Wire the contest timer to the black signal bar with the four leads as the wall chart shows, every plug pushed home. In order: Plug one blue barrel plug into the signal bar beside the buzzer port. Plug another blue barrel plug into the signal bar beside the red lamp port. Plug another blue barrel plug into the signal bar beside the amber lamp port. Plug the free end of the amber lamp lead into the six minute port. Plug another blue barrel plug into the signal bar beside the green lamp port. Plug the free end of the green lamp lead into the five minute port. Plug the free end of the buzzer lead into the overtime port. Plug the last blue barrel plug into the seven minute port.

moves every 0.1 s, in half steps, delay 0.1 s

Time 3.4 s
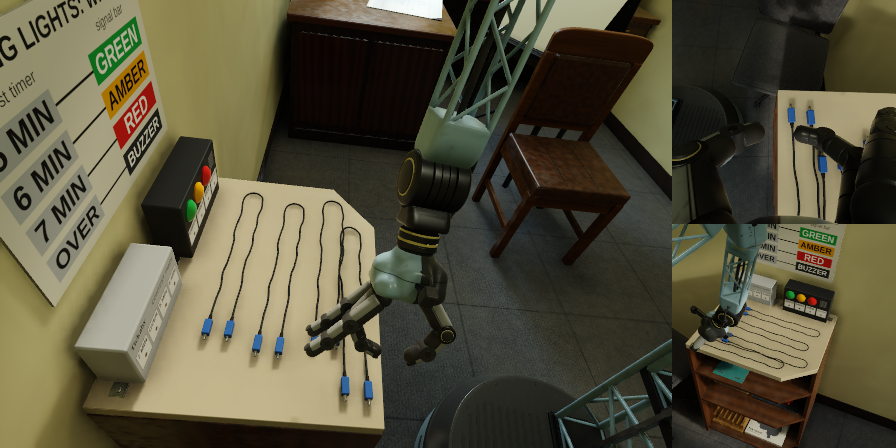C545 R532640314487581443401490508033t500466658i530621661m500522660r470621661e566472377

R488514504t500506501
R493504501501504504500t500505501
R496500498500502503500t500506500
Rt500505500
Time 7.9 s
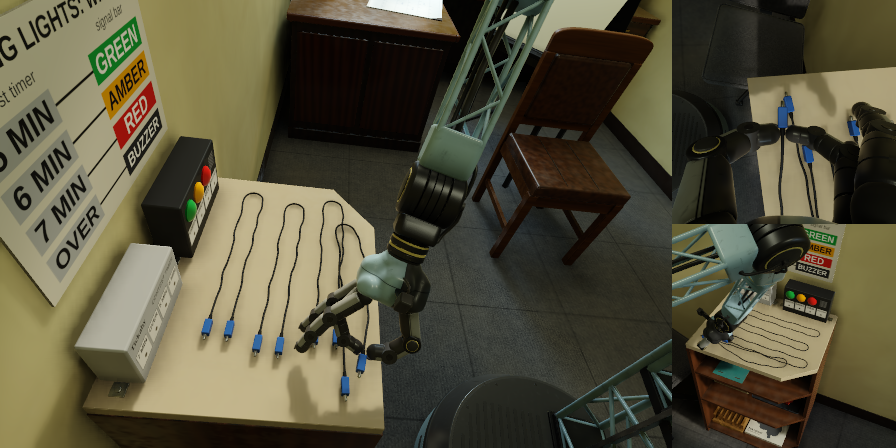C545 R523645317475582448404485523005t500483657i530597675m500512660r470600674e578489399

R445464588502538496500t500505497m500494496r500498501
R445464591502538496500m500492496r500497501
R444464589503538497500t500506497m500491495
R445464591503538497500t500507496m500489494
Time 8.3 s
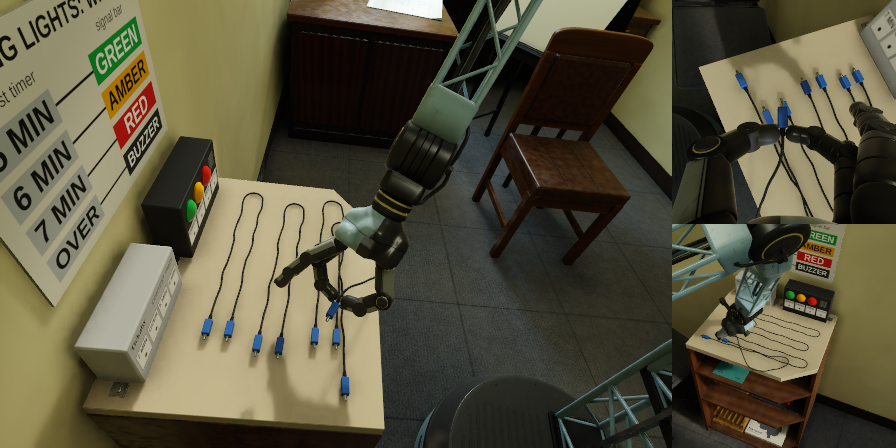C545 R510637338463584459415487551005t500483657i530594677m500512660r470596676e584480400

R445462594503540497500t500508495m500488493e515466490
R444466589502540496500e501464479
R444478589500538497500t500509495m500487493e502486493
R442490593500538500500e516516523
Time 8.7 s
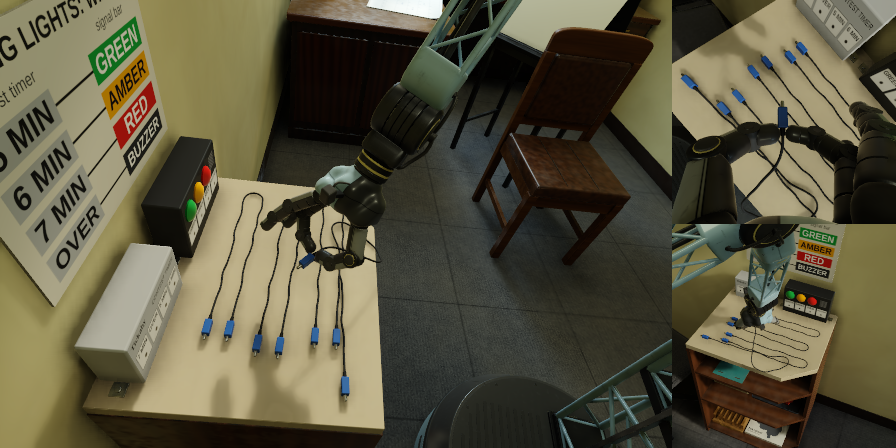C545 R498630357456585472432489573005t500483657i530594677m500512660r470595676e585472396

R443508595498540501500e540558563
R445518594498540501500e554588585
R442522596498538504500
R442526596497538505500
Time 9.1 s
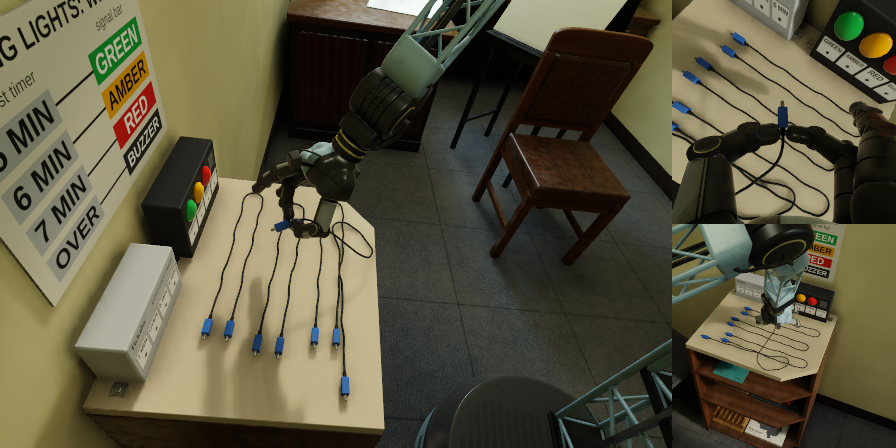C545 R488631374450585482452490587005t500483657i530594677m500512660r470595676e589479403

R442528596498540504500
R443526595498540504500e529600549
R441526592499540506500e522598539
R443528592499538506500e509590526
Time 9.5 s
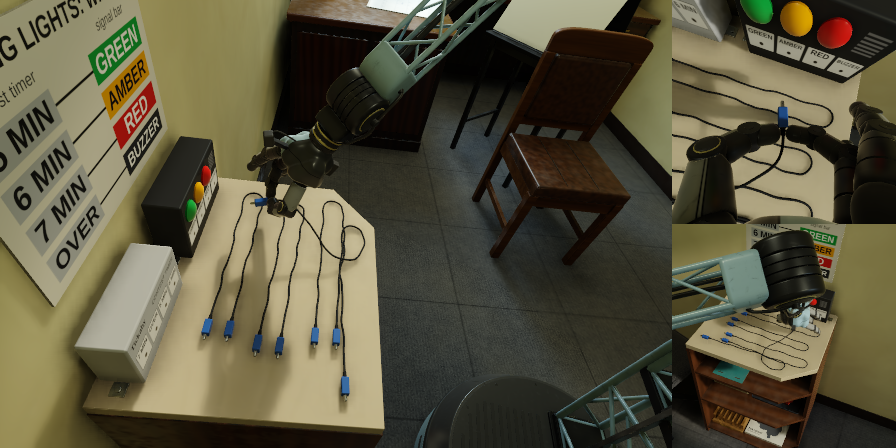C545 R474637396445584496481492598005t500483657i530594677m500512660r470595676e594496413

R443526579499534506500
R448526563501528504500
R453524541501518504500
R461524522503510503500
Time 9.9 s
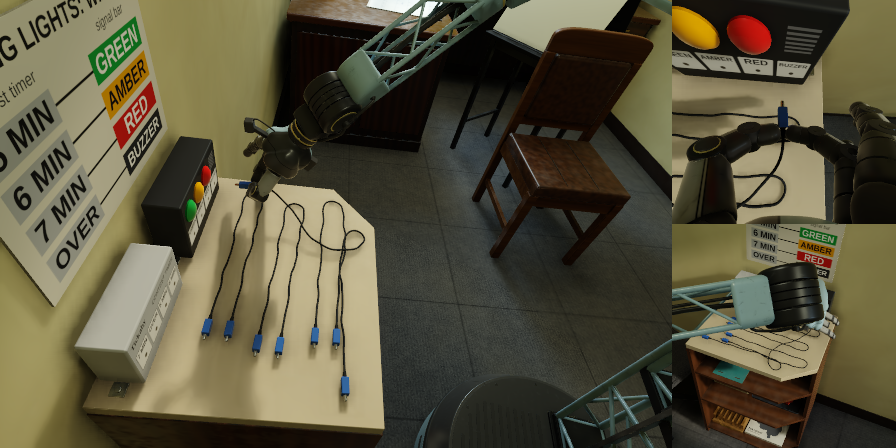C545 R464641411444582507502493600005t500483657i530594677m500512660r470595676e592510415

R471518508501504502500
R482514500
R492506499t500508495m500489494
Rt500506497m500493497r500499500
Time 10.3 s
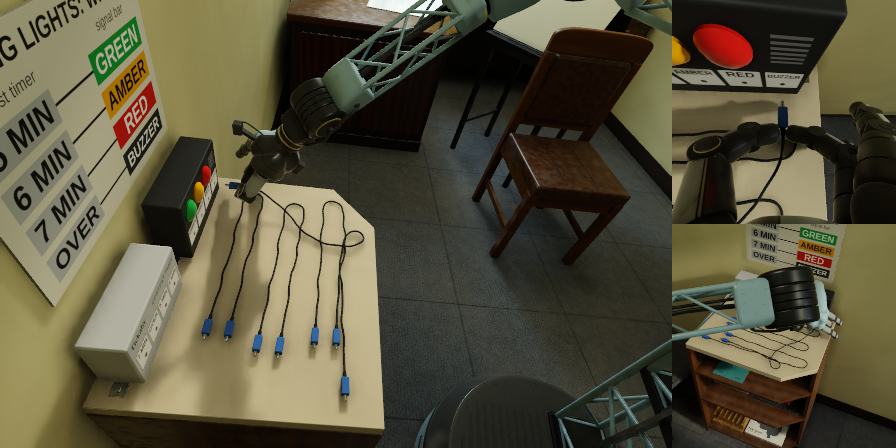C545 R457646414443582510507493600005t500483657i530594677m500512660r470595676e587516413

Rt500505497m500495498
hold
Rm500494497r500501500
hold
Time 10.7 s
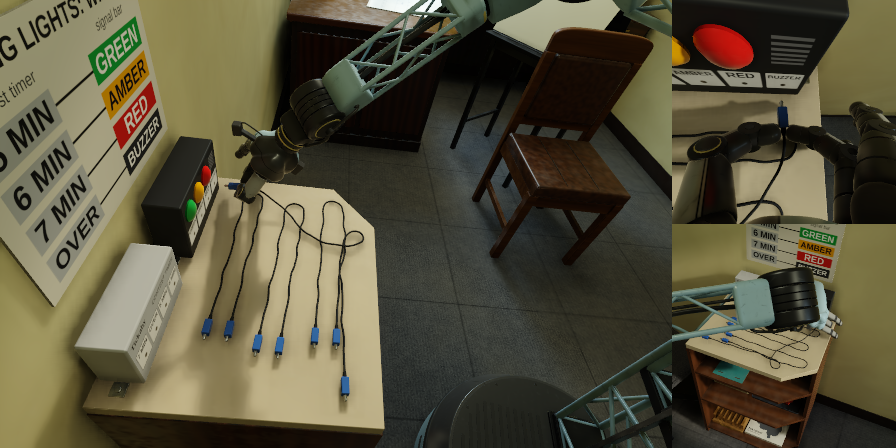C545 R457646414443582510507493600005t500484657i530594677m500513661r470593676e587517413

hold
R497500500500502500500m500492496
R492498499t500505497
R486498499501504502500
R482498500501506502500
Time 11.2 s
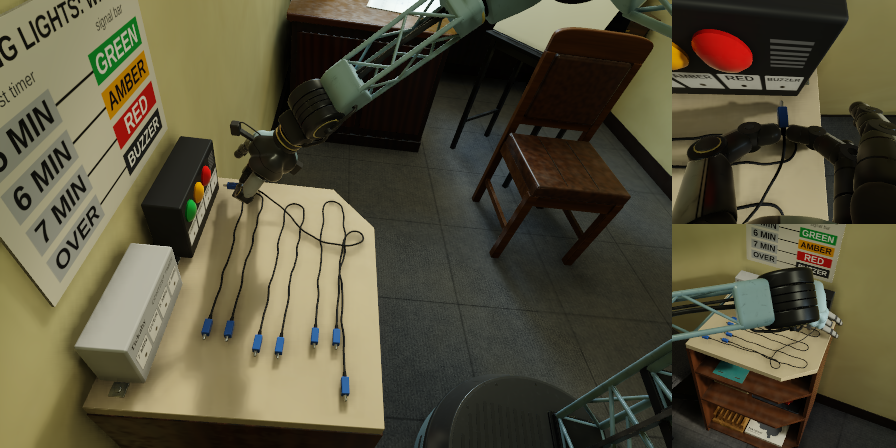C545 R456645414443582510508493599005t500484657i530594677m500513661r470595676e586517413

R482500500501508502500e492516496
R483498498e492514496
R487498500
R487498500500502500500
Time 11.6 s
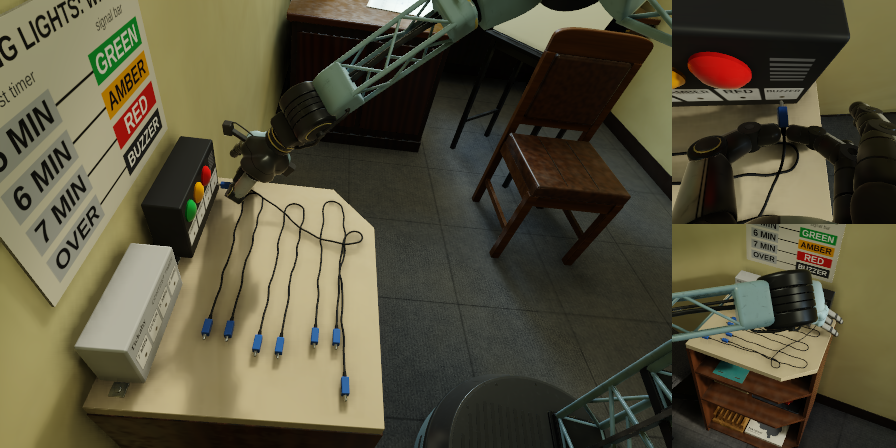C545 R452645413443581513512492599005t500484657i530594677m500513661r470595676e584519412

R487498500
R486500499
R482498500t500506497m500490495
R479500499t500507496m500488494
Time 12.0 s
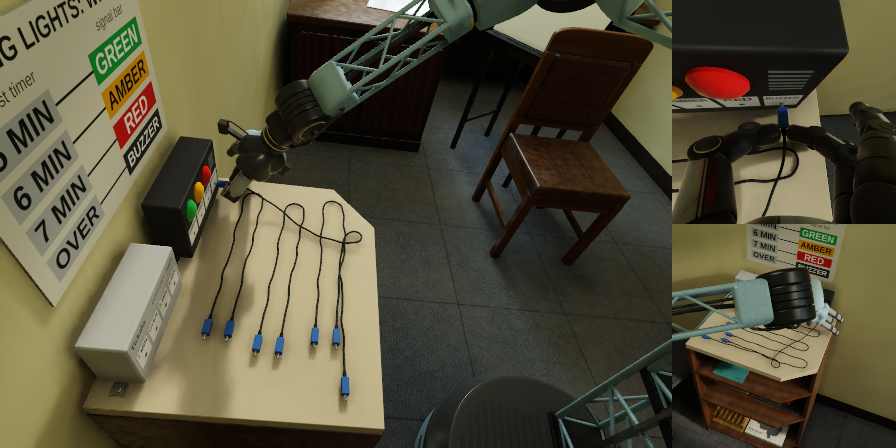C545 R451645414443581514513492599005t500484657i530594677m500513661r470595676e583520410

R479500499t500508496m500486493
R479500496t500509495m500484492
R483502498m500482489
R486500499t500510495m500481489
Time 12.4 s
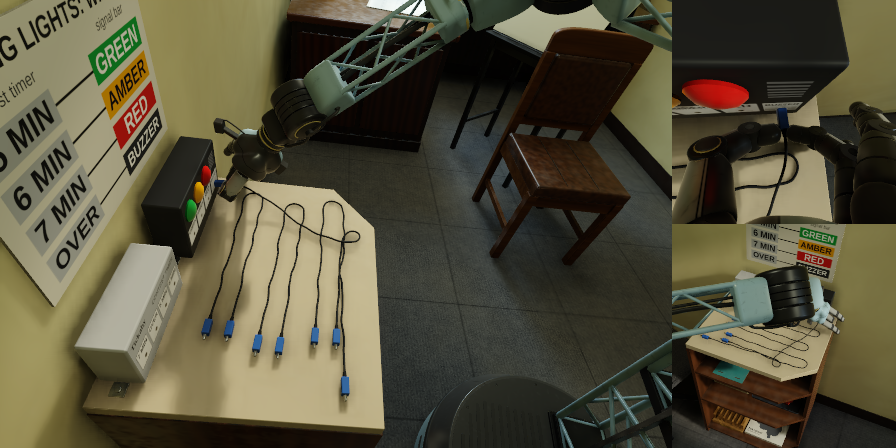C545 R449645414443581514513492599006t500484657i530594677m500513661r470595676e581520409

hold
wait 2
R490500498
R493500498
R497500497
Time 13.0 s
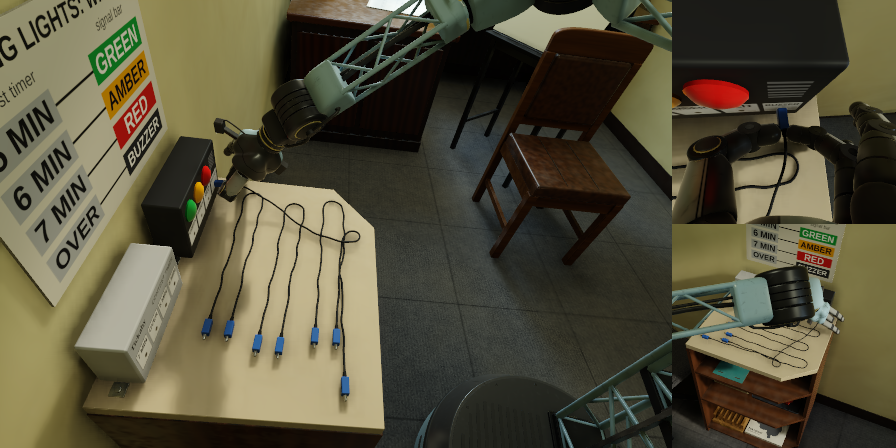C545 R449645414443581514513492599006t500484657i530594677m500513660r470595676e581520409

R500500497t500507496m500486492
Rt500503499m500495498
Rt500500499m500501500
Rt500499499
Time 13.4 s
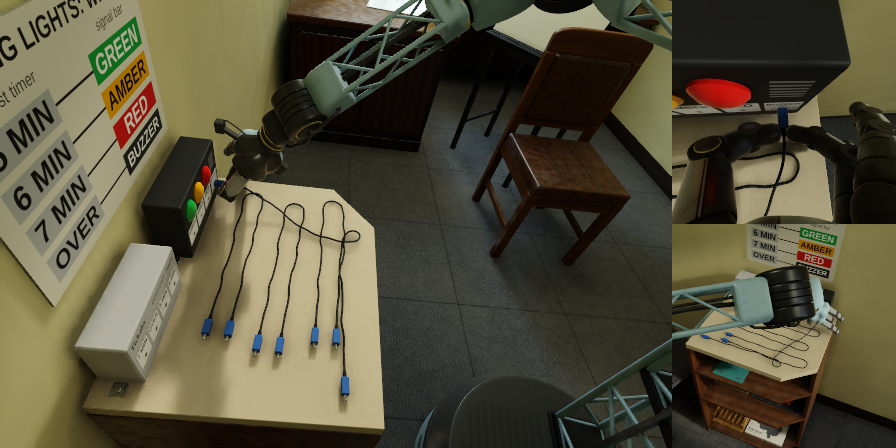C545 R449645414443581514513492599005t500484657i530594677m500513660r470595676e581520409

Rm500502500
Rt500498500
Rt500496500m500504500
Rt500497500m500504500
hold
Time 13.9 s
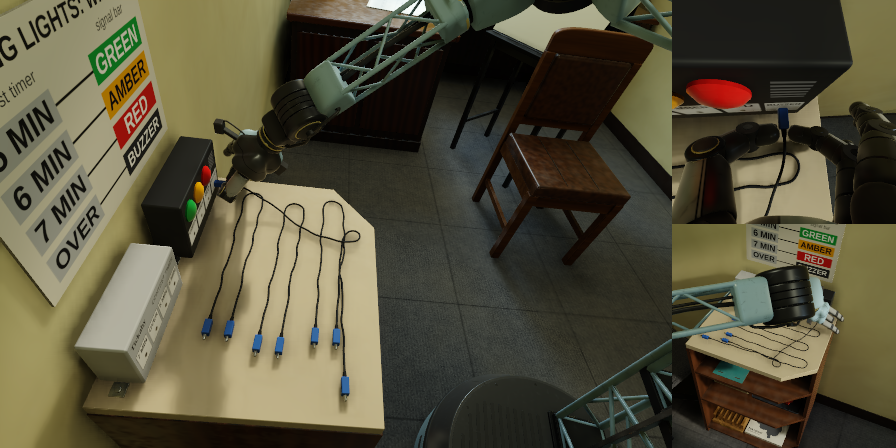C545 R449645414443581514513492599011t500481657i530594677m500516660r470595676e581520409

Rt500499501i500514493m500502500r500514493
Ri500517491r500517491
Ri500521487r500520487
Ri500515489r500515490
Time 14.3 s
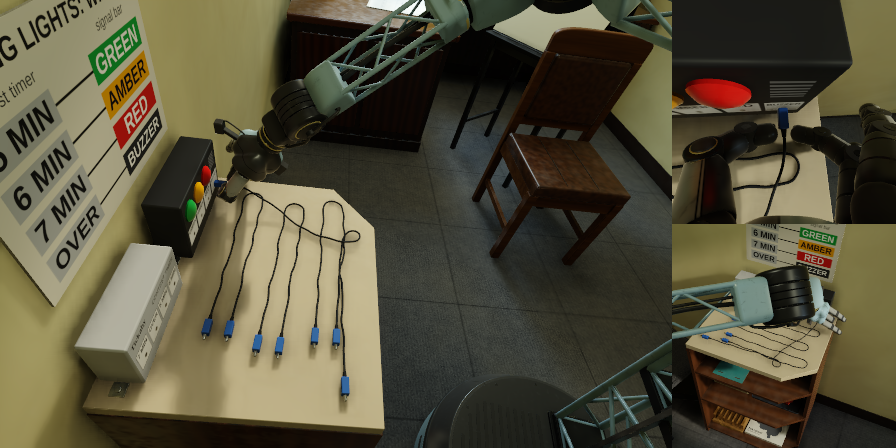C545 R449645414443581514513492599015t500480657i530607670m500518660r470608670e581520409

Ri500514490r500513490
Ri500509493r500509493
R503498500t500499500i500506495m500501500
R507494499r500504496
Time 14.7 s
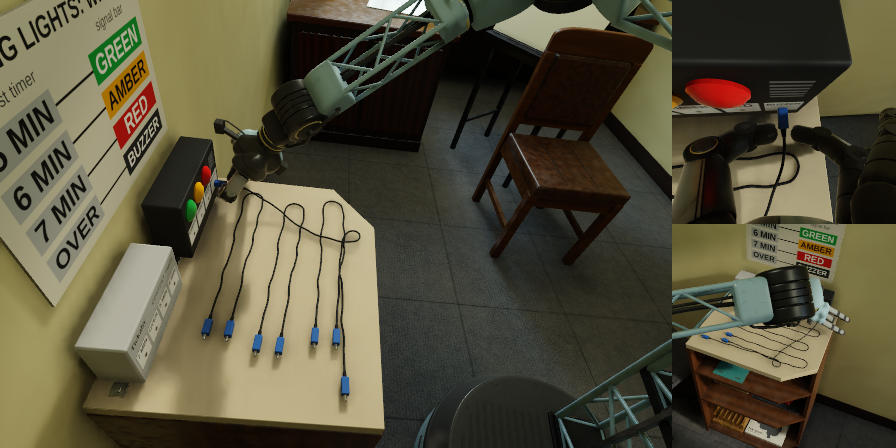C545 R449645414443581514513492599015t500480658i530623658m500519660r470622660e581520409

R514488499r500502498
R526480494500498500500t500499500
R538476490501494502500r500503497e536476522
R547480475501486502500e544476526
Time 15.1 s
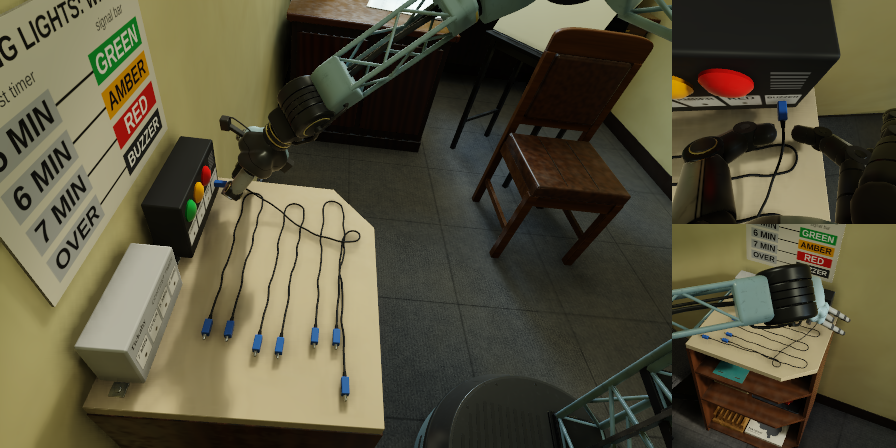C545 R453642413443581514512492599017t500479658i530624657m500519660r470622659e584517411

R551488461501476502500e543478524
R550498447501468502500
R549506437500464503500
R550510434500462503500
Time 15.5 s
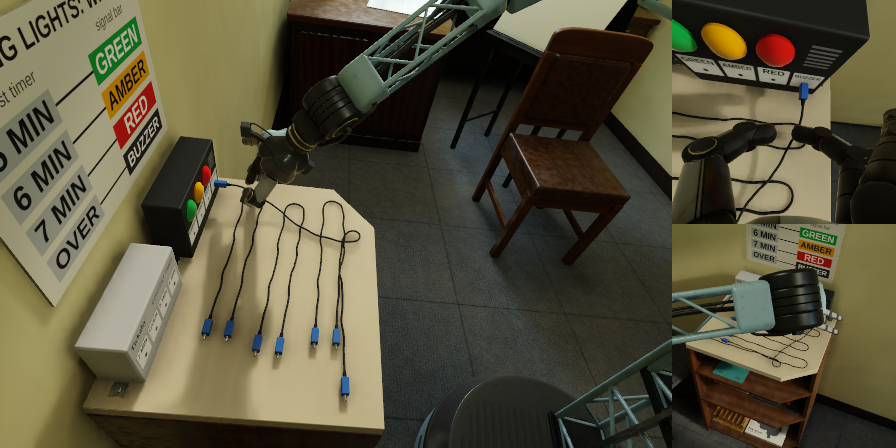C545 R463640404440580504494490599017t500479657i530624657m500519660r470622659e593512416

R551510436500462503500
R551508436498462504500
R550508434498462504500
R550508434498460504500
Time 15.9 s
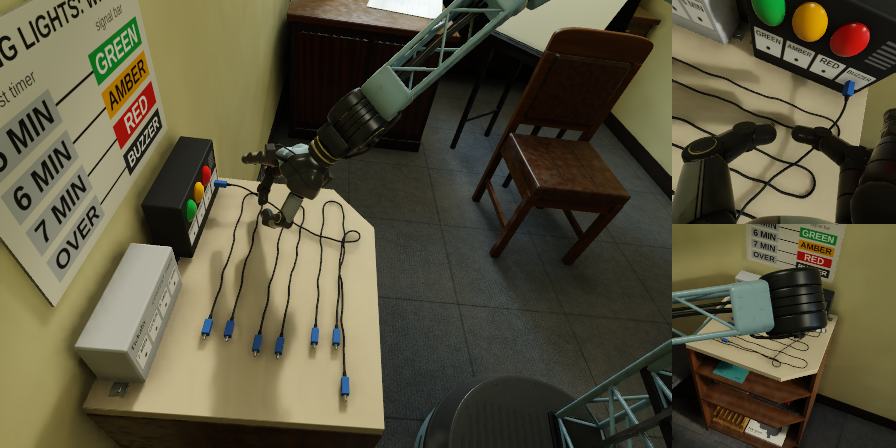C545 R473642390438578488468489594017t500479657i530624657m500519660r470622659e598509418

R550508434498460501500
R550508434498460501500
R550508434500462500500
R551510436500462500500
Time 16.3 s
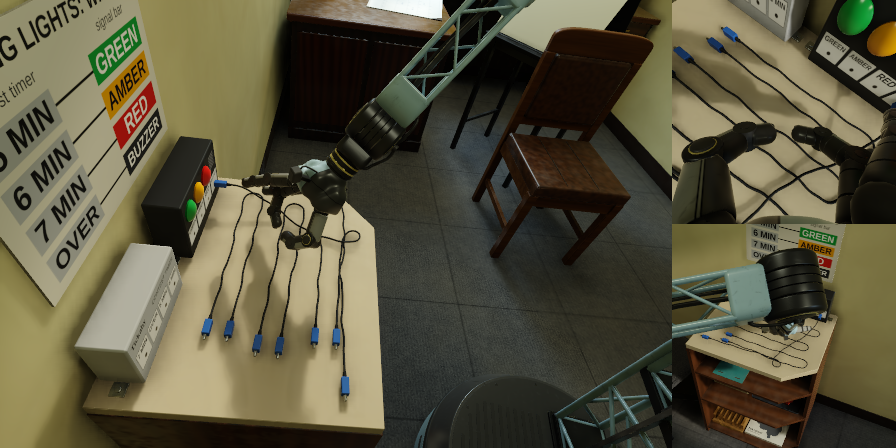C545 R484643376442577472444487582017t500479657i530624657m500519660r470622659e596502416

R548508435502460499500e452456459
R547508431503460497500
R545506432505462496500
R550508434505462496500
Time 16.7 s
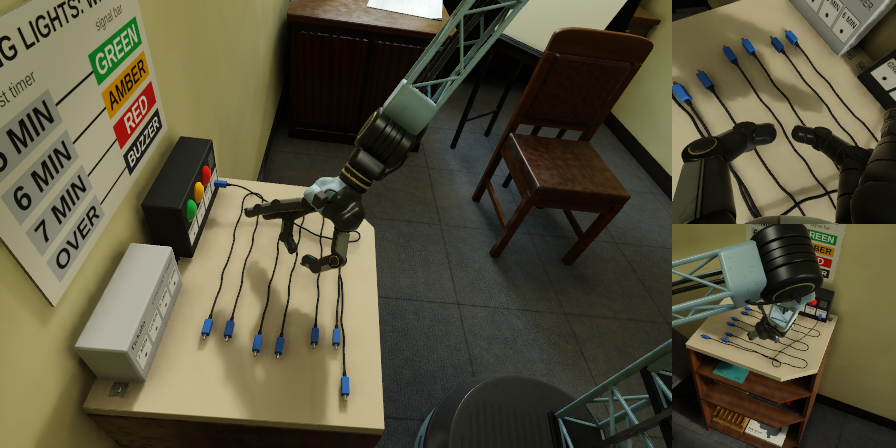C545 R494645362452577459424486563017t500479657i530624657m500519660r470622659e590495410

R547506434503462497500
R547506431503460497500
R548508433503460497500
R544506436504464499500
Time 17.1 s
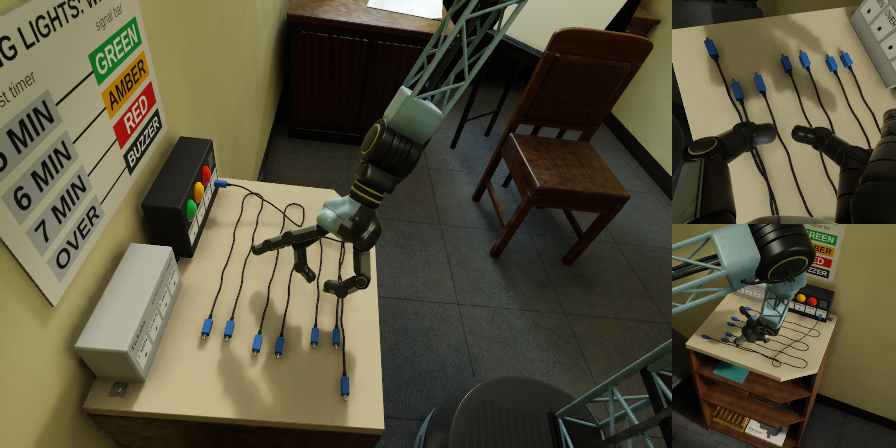C545 R505646348465579450409485539017t500479657i530624657m500519660r470622659e582490404

R540506442504468499500
R532504454503474497500
R522504470502482499500
R510502484
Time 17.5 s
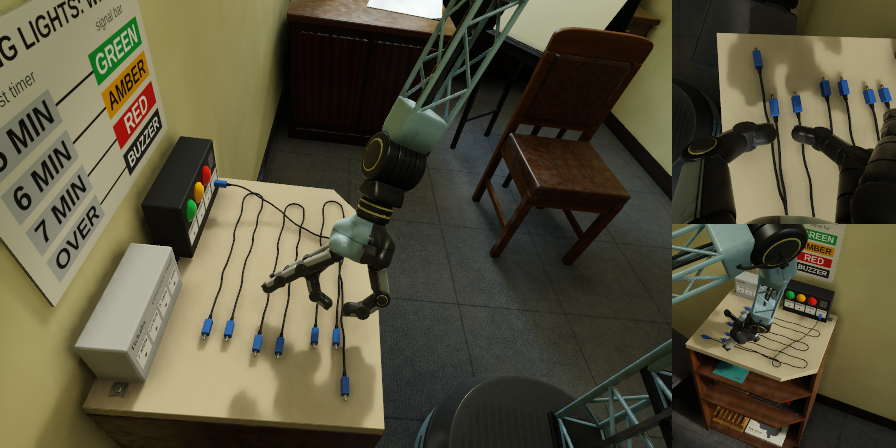C545 R512647338475581446403484521017t500479657i530624657m500519660r470622659e576488397

hold
hold
hold
hold
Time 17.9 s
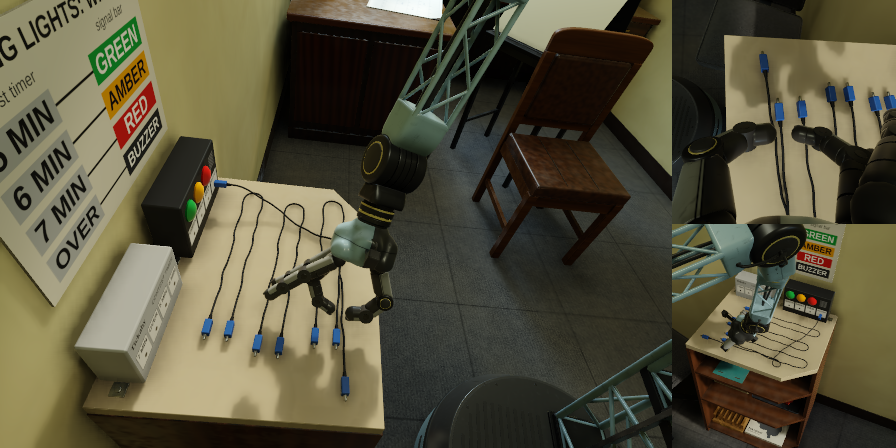C545 R514648336477581445403484517017t500479657i530624657m500519660r470622659e575488396

hold
R499506498
R499512496
R499522493
R498528491
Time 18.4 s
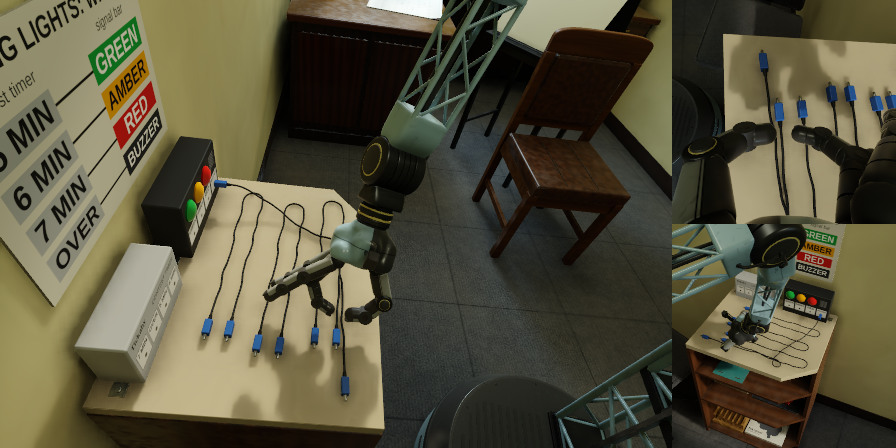C545 R513649336477581445403484517017t500479657i530624657m500519660r470622659e574489396

R498526488
R498518488
R501512489
R501506492
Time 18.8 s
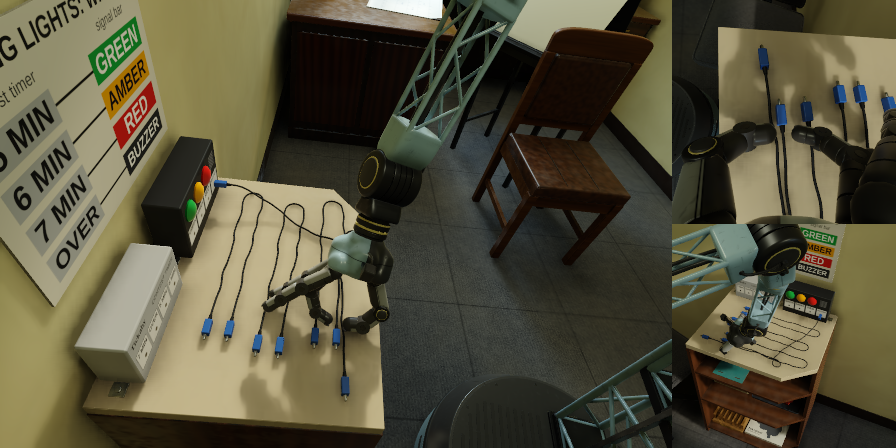C545 R513654333478581445403484517017t500479657i530624657m500519660r470622659e573494397

hold
R499502496t500498503
Rt500499503m500498500r500503498
Rt500503502m500495500
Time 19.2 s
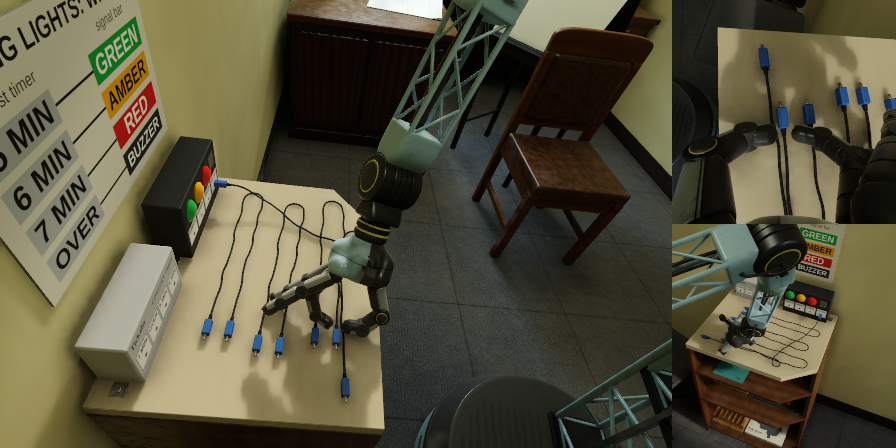C545 R513654333477581445403484517016t500480656i530624657m500519660r470622659e573495397

Rm500495500
Rm500495500
Rt500502502m500495500
Rt500502502m500495500
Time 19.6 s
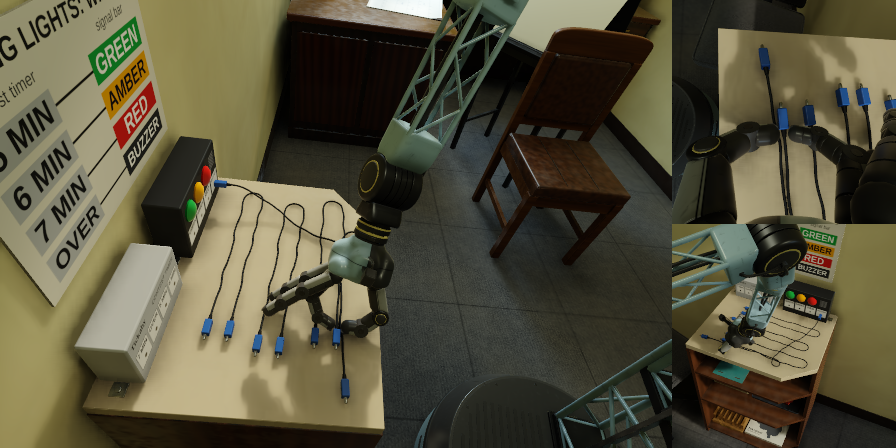C545 R513654332478581445403484517008t500483657i530624657m500515660r470624657e573495397

Rt500499500m500496498r500500501
Rt500503499i500495505m500491495r500494505
Rt500507497i500493506m500486492r500493506
Rt500507497i500493506r500490508
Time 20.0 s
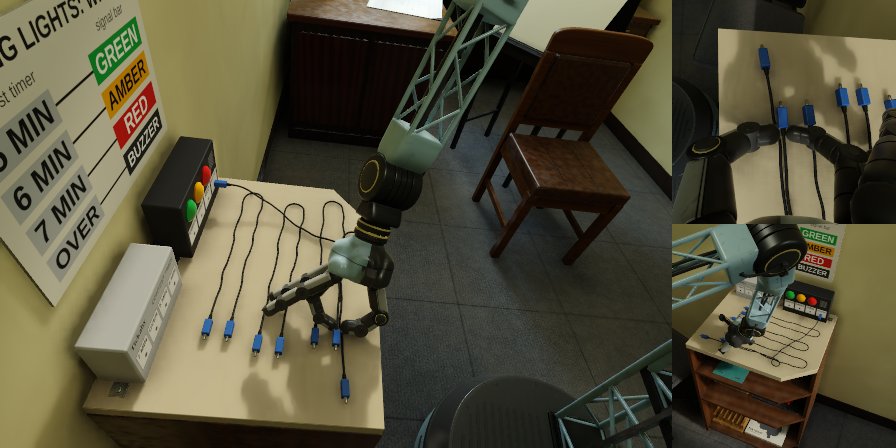C545 R513654332477581445403484517006t500483657i530623659m500512660r470621660e573495397

Rt500508497i500492506m500486492r500494505
Ri500492506r500496503
Ri500492506r500496502
R500504500502500499500i500492505r500496503
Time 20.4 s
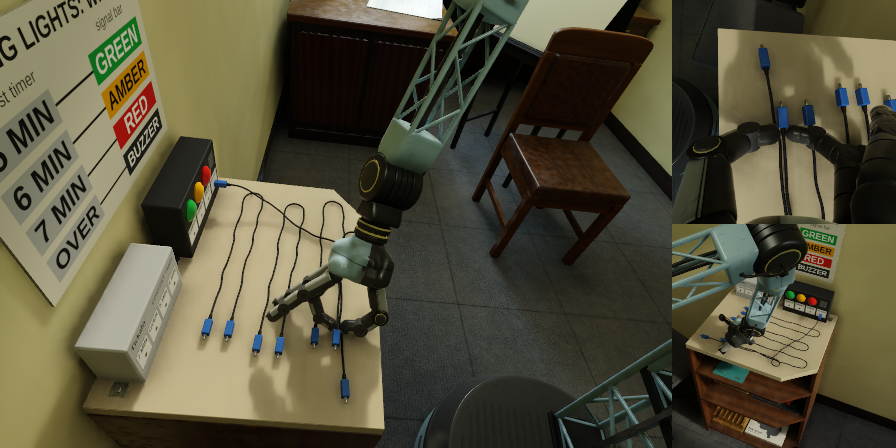C545 R513654332477581446403484517005t500483657i530614665m500512661r470613667e573495397

Ri500492505r500495503
Ri500493504r500493505
Ri500492504r500496503
R502498499
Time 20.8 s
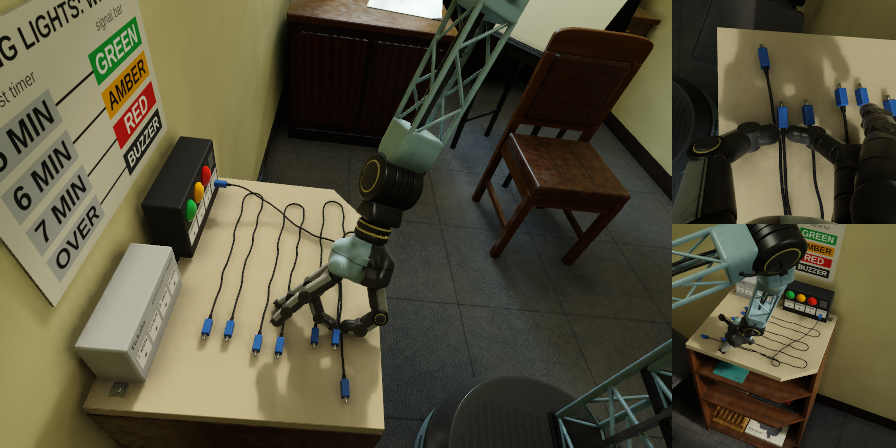C545 R513654332477581446403484517005t500483657i530604672m500512661r470610669e573494397

R502490499i500494503m500485492
R500476503499502498500t500509496i500494503
R496466511500508497500t500508496m500488493
R487466526503516497500t500505497i500496501m500492496
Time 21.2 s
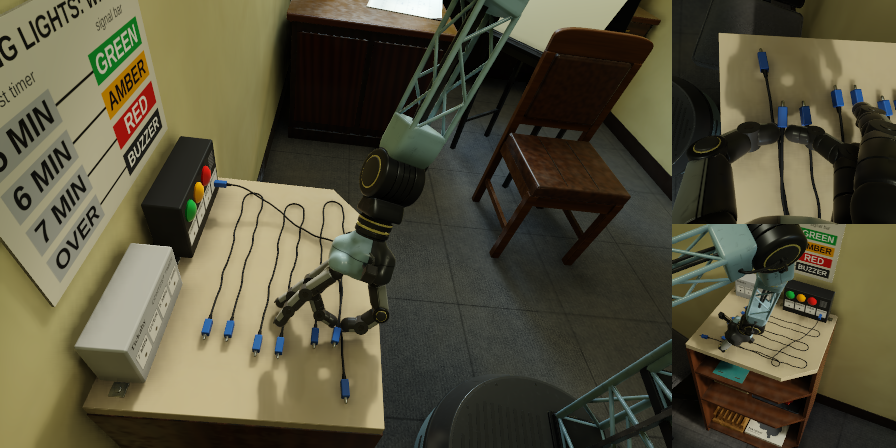C545 R513651333477581447403484518005t500483659i530597676m500511661r470607671e574492397

R475472539503524497500
R463480550505532496500m500493496
R457482555506536495500i500501500m500492495
R454484555506538495500t500506496m500490494
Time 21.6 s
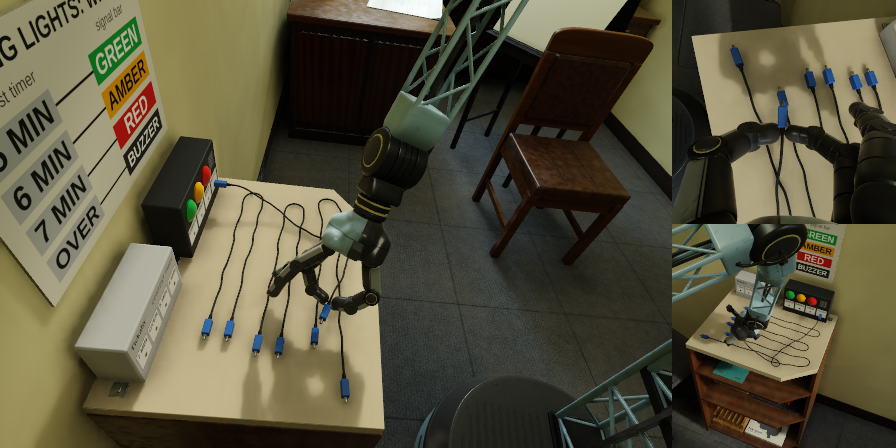C545 R507645342469584454408486536005t500483659i530593676m500511661r470607671e577486397

R453486556506538495500t500507496m500489494
R455484559506538495500m500488493
R454484558506538495500t500509495m500487492
R454486558506540495500m500486492
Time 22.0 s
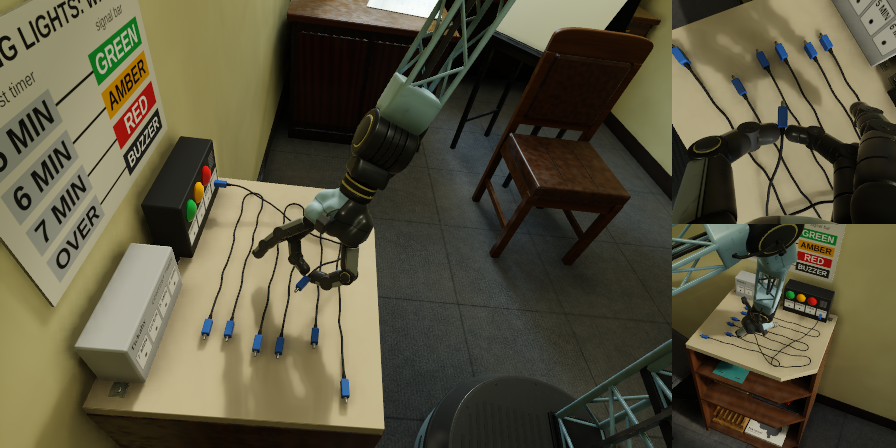C545 R499643352463586465418488557005t500483659i530595676m500511661r470607671e577481395

R454486558506538495500
R454488558505538496500
R454492558502538499500
R454498561498538501500
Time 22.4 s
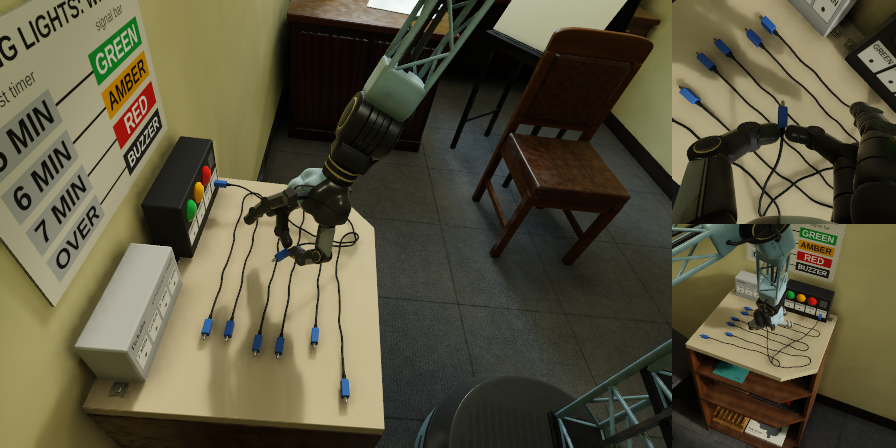C545 R488640366458589481440489579005t500483659i530594676m500511661r470607671e573478389

R454502561497538505500
R454502561495538507500
R454502563496538508500e544562570
R451504560496538508500e552574576
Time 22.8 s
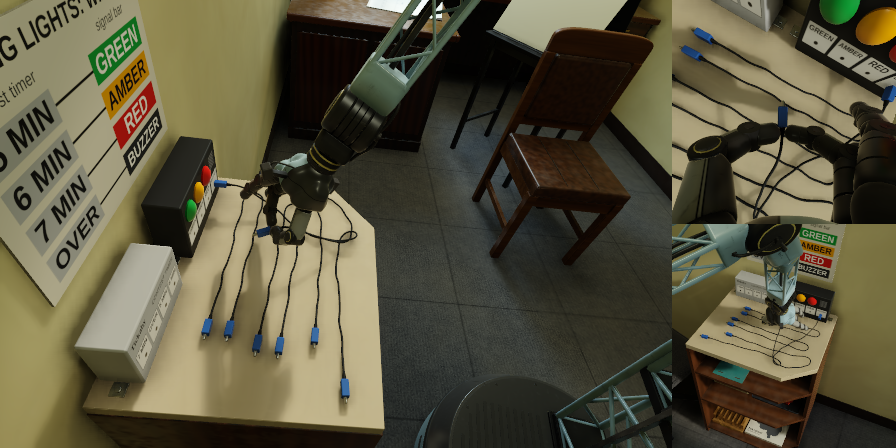C545 R477640379452587490464491593005t500483659i530594676m500511661r470607671e574482393

R454504561498538510500e552580574
R452502562498538510500e546580563
R451502560498538510500e533580550
R452508552499534508500e519572533
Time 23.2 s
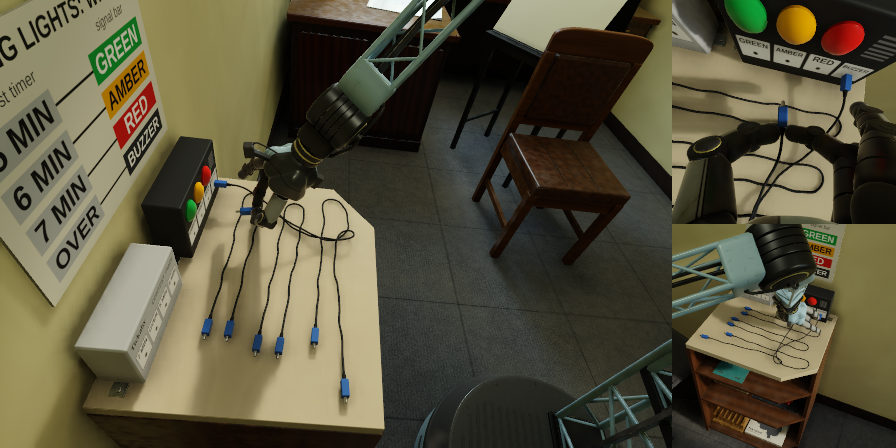C545 R467641392446584502491492599005t500483659i530594676m500511661r470607671e582496405

R453510541499528508500e504560517
R459514526501518507500
R463516515
R473518504
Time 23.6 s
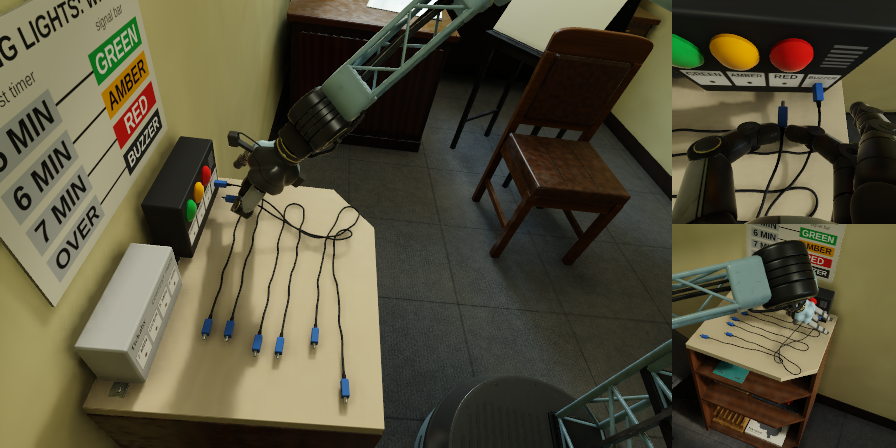C545 R458643400444582511509493599005t500483659i530594676m500511661r470607671e582507408

R482510500t500508495m500488493
R493504498t500505497i500499500m500492495
Rt500504497m500493496
hold
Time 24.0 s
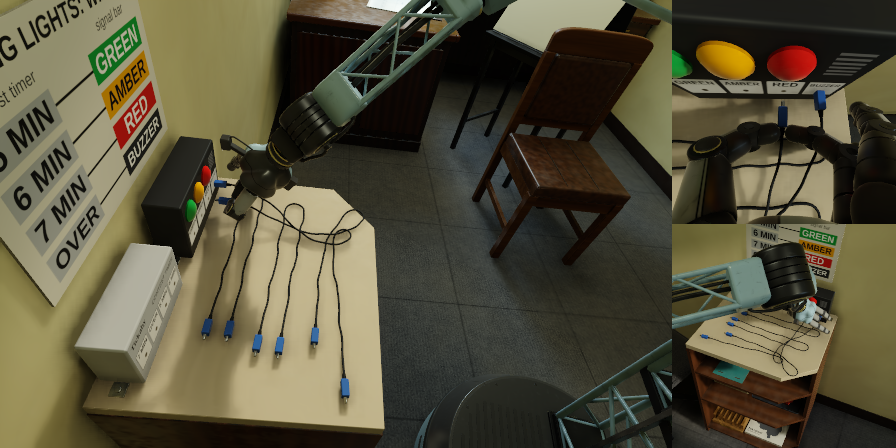C545 R455645400444582511509493599005t500483659i530594677m500511661r470607671e579510406

Ri500501500
R500500500500502500500
hold
hold
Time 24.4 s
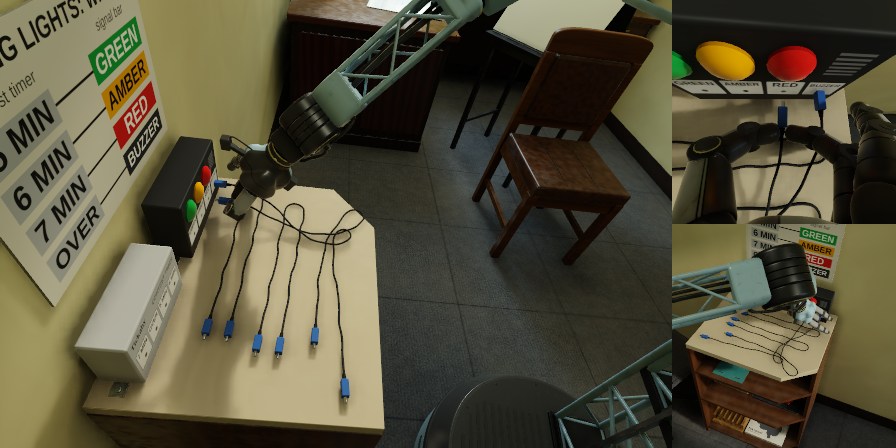C545 R455645400444582511509493599005t500483658i530595676m500511661r470607671e579511407

hold
R496500501501498502500t500505497m500492495
R493500503t500506497
R488502504501496502500
R487500503
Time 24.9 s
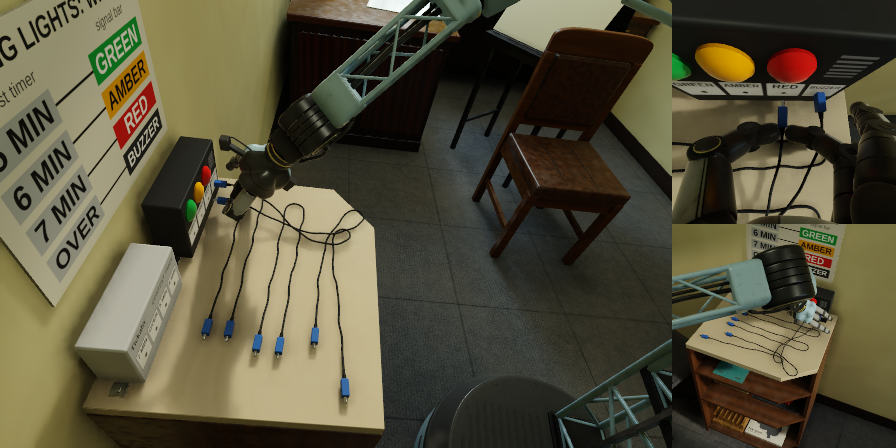C545 R454645400443581511509492599005t500483659i530595677m500511661r470607671e579511406

R487500500
R487498500
R487500500
R487500503500502500500
